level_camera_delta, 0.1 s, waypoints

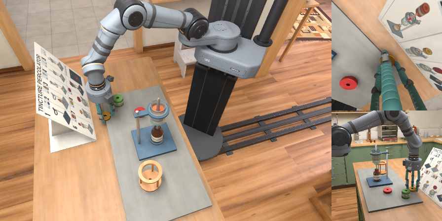R -239 852 634, 0 100 0, -93 0 -36, 52. Camera 1723, 4 78 62, 100 -6 0

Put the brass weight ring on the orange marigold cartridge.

R499500500501501499491
